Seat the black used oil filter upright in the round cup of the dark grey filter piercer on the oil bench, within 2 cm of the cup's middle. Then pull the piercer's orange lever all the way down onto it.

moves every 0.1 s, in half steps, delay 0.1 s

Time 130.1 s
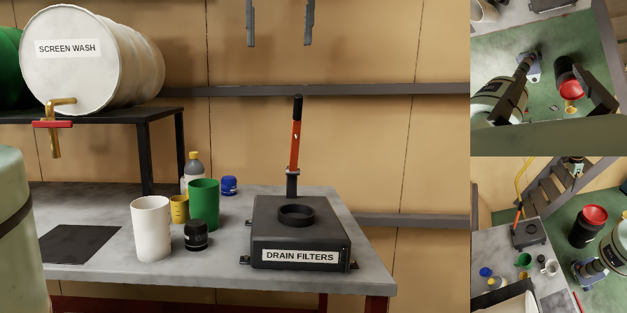C513 R518485381500600500599500490080e445382339

hold
R495510506503498500500
R484528518506496500500
R470554535510494501500
R457578553514490502500
R445598567519488503500
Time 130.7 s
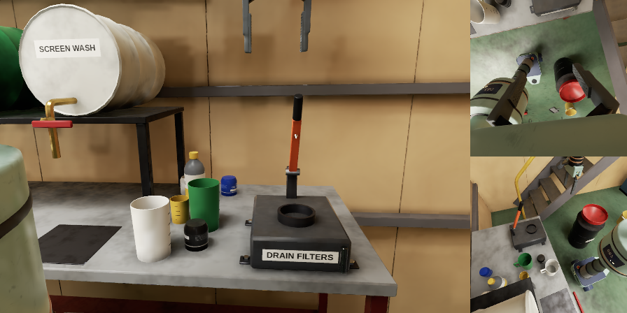C513 R516488383500600502600500491080e445382340

R439608574520486501500
R438612576521486503500
R436612577523486501500
R436612577523486501500
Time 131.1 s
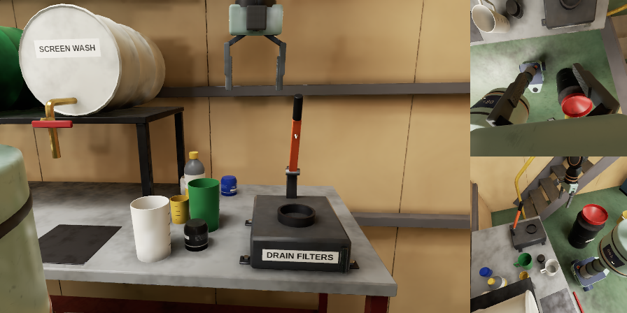C513 R507505395498599512600502499080e449385344

R436612577523486501500
R435612576523486501500
R435612576523486501500
R436612574523486501500
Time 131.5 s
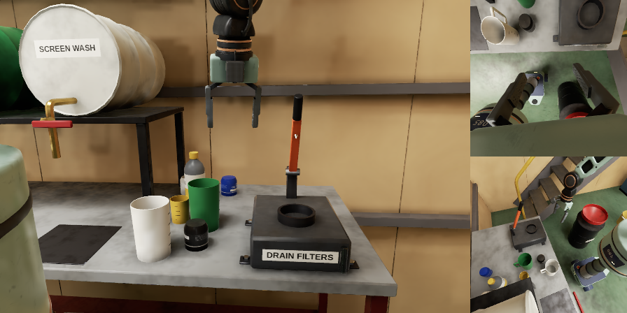C513 R498521406496597523600502506080e458392348

R438612576521486503500
R439612574521486503500
R442614574521486503500
R444618571520488501500
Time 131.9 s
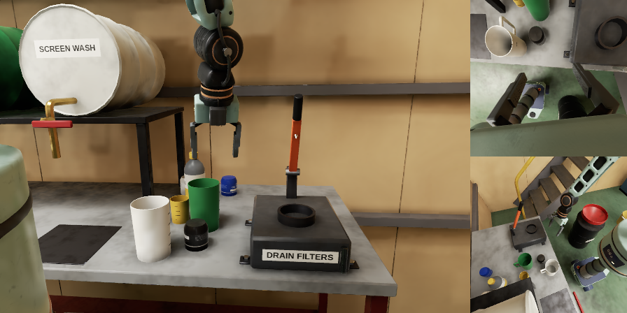C513 R487542419493593535599502515080e471405353

R447620568518488500500
R452624565516490500500
R457626563514492502500
R464620554511494502500
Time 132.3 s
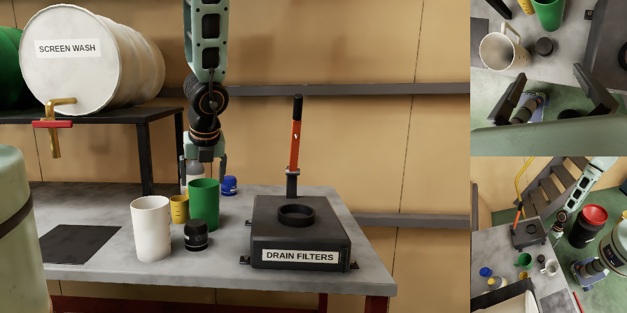C513 R479558429490590543598501521080e485425357

R473612540510496501500
R482592530506496500500
R488572524
R492546519
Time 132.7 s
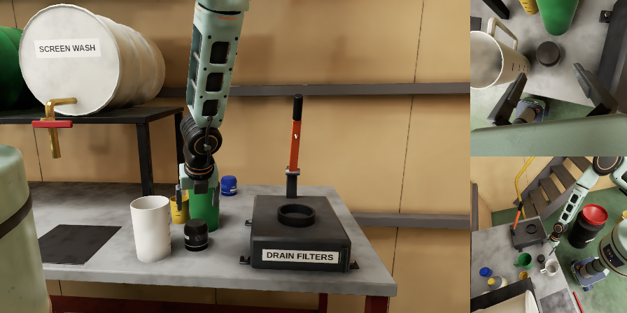C513 R474579438487587548597500525080e493446362

R492524509
hold
R498502499
R504500498
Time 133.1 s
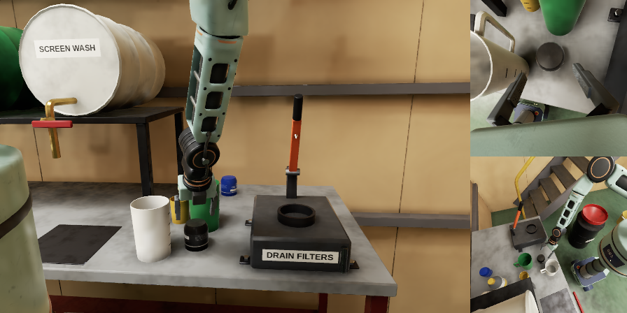C513 R472585440487587548597500526080e493452365

R504500498
R503502500
R498516509
R495536522
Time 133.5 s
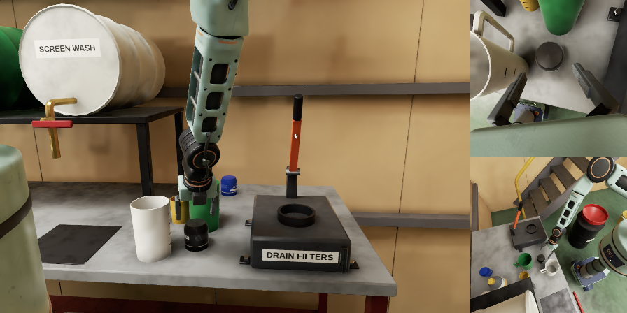C513 R472585440487587548597500525080e493452364

R491558535
R489572541
R486574541
R488564535
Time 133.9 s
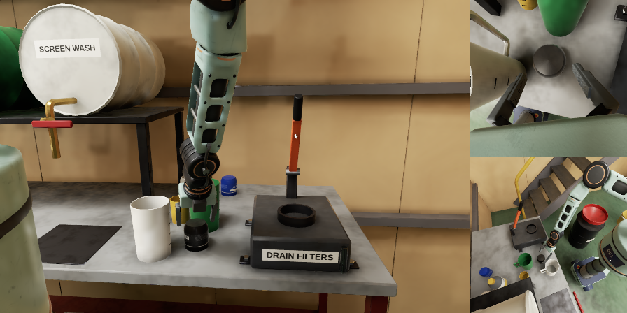C513 R471593445487587548597500526080e492459369

R492546528
R494532519
hold
R499508504
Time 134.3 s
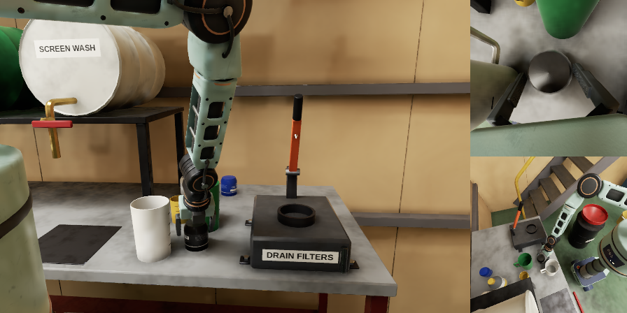C513 R470602450487587548597500526080e489468374

hold
R500500500500500500475
hold
hold
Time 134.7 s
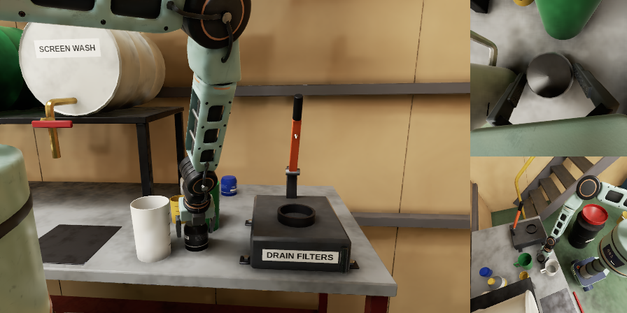C513 R470603451487587548597500525080e489470374

hold
hold
hold
hold
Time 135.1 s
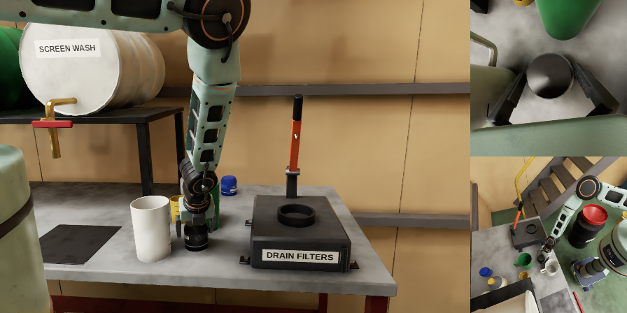C513 R470603451487587548597500525080e489470375

hold
R498498496
R501498496
R503498497
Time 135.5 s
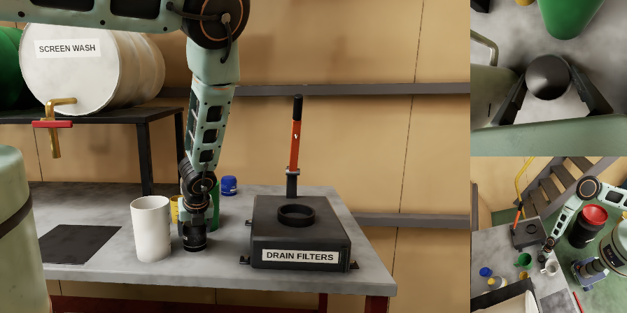C513 R469604451487587548597500526067e489470375

R503498500
hold
hold
hold
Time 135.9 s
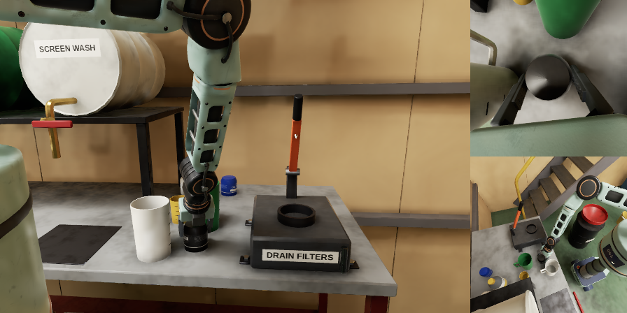C513 R470604450487587548597500525066e489470374

R497498500
hold
R497498500
R499492502
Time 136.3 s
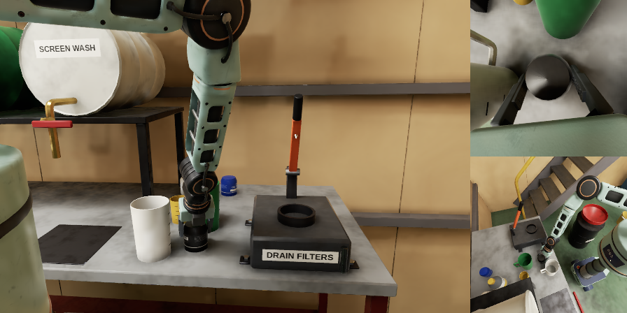C513 R470604450487587548597500525066e489470374

R500472500
R500444500
R501408498
R501378498
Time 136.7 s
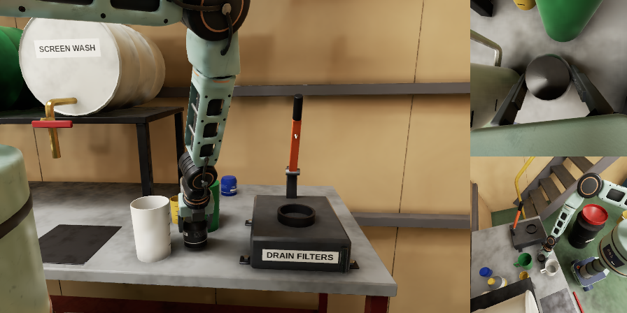C513 R470601451487587548597500526066e489467374

R505358497
R517354496500502500500
R548368494500508500500
R582392491500512500500
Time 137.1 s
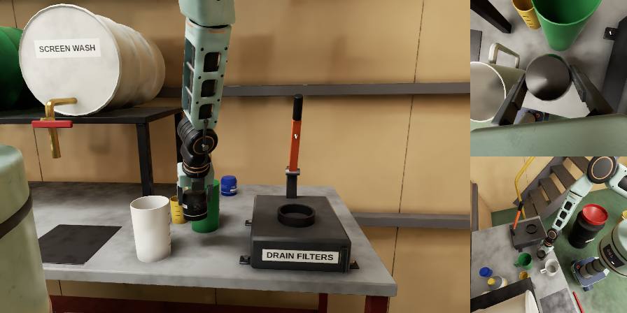C513 R471577450488587548597500525066e486447372

R617428487502518501500
R639460482502520501500
R650484482502522501500e526506464
R655494483500522500500e522516474
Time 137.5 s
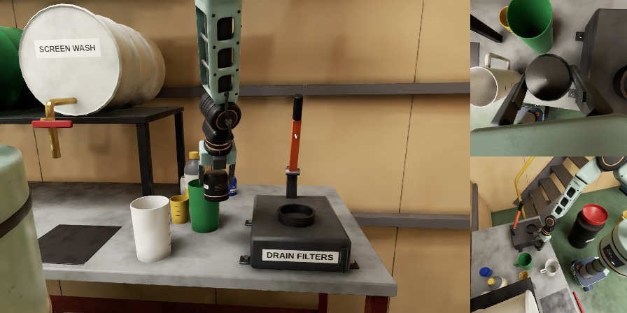C513 R489566448492587549599501516066e487436366

R653498484501522498500e520522483
R655498483501522498500e519526484
R653496481501522498500e519530487
R652498480500522500500e518538494
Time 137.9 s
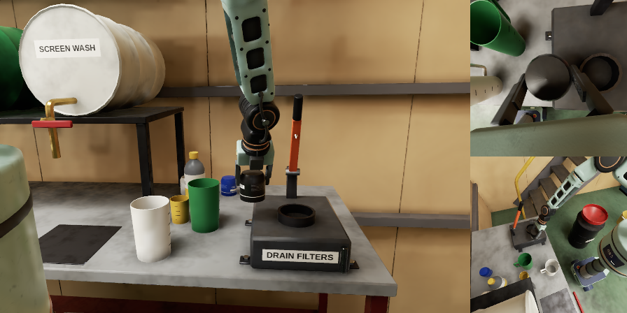C513 R514566446498587550600500504066e490439362

R635508484500520500500e518546497
R614518487500518500500
R577530490
R546532492500508497500
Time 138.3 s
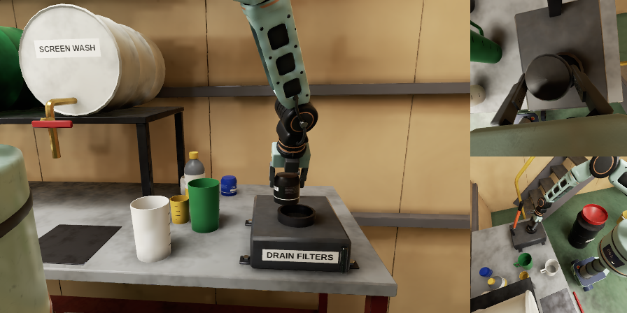C513 R535568443503587550600501493066e493446361

R520524496
hold
hold
hold
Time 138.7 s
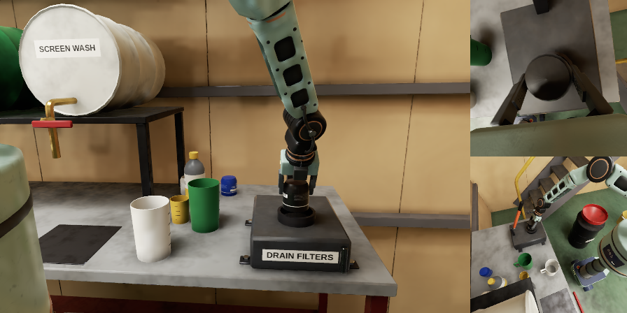C513 R539572443505587549600500490066e494452362

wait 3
R498496499
hold
hold
R500516500
R502536501
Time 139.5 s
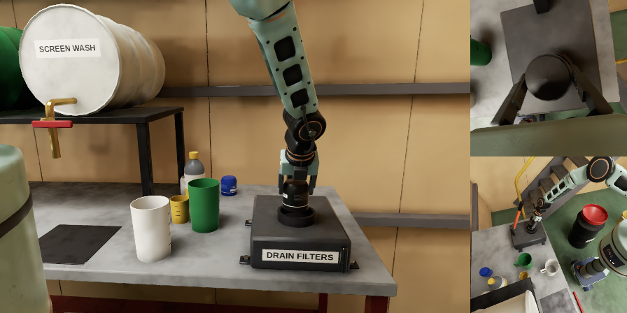C513 R539572443505587549600500490066e494452362

R500548503
R502546504
R503534503
R500524500
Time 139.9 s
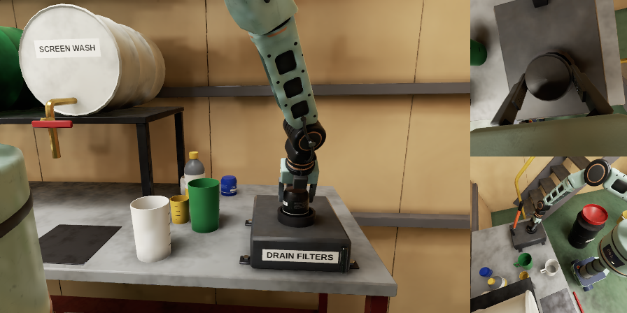C513 R540578443505587549600500490066e495457362

R500514500
hold
R498502499500498500500
hold
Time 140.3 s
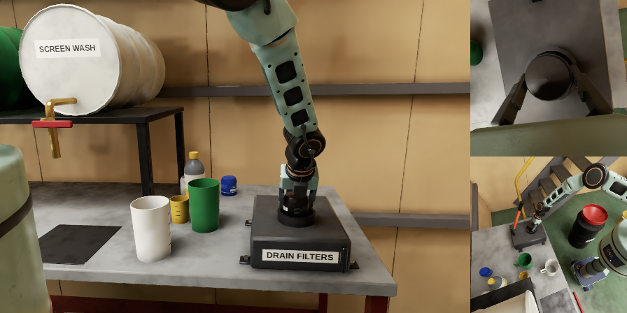C513 R540581443505587550600500490066e495460363

hold
hold
R500498500
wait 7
R498498499500500500514
hold
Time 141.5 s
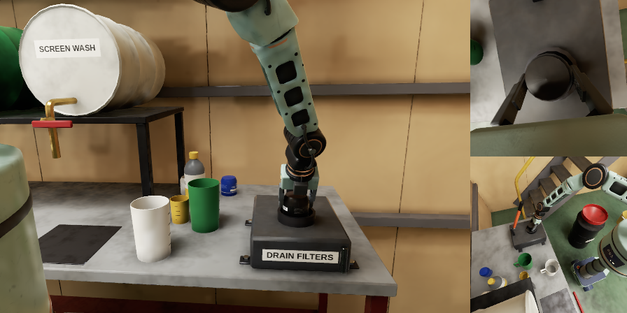C513 R540581443504587550600500491066e495461363

hold
hold
R500500500
hold
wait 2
